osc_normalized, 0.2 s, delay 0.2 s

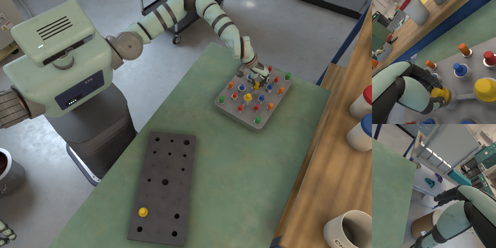R 507 -325 334, 0 0 -100, 98 -21 0, 81, tips 13 -10 103, 18 89 104, 3 90 105. L 540 557 76, 0 0 -100, -71 -70 0, 10, tips 12 -29 104, 20 -52 105, 5 -52 105. Base. Camera 845 -125 908, -37 35 -86, 68 74 1

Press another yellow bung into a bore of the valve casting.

[0.000, -0.002, 0.000, 0.000, 0.000, 0.000, -1.00, 0.000, 0.000, 0.000, 0.000, 0.000, 0.000, 0.000, 0.000, 0.000, 0.000, -0.002, -0.005, 0.001, -0.006, 0.001, 1.00, 0.007, -0.004, -0.001, 0.000, 0.000, 0.000, 0.000, 0.000, 0.000, 0.000, 0.000, 0.000]
